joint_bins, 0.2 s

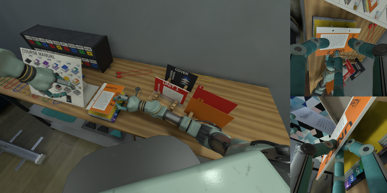R joints 26 21 -51 85 -62 18 -94, 541 58 86, 51 86 -6, -4 -5 -100, 0, tips 0 -10 146, 6 5 144, -4 5 145. L joints 82 58 -80 105 -115 80 36, 546 255 234, 30 -34 -89, 94 25 23, 40, tips 0 28 147, 24 -14 146, -24 -14 146. Torso joints 425. Base. Head -13 52. Camera 99 -15 653, 60 -14 -79, -23 -97 0

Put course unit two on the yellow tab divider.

126 124 132 122 129 132 122 68 128 128 128 128 128 128 128 128 128 128 128 128 128 128 128 128 73 128 128 128 128 128 128 128 128 128 128 128 128 128 128 128
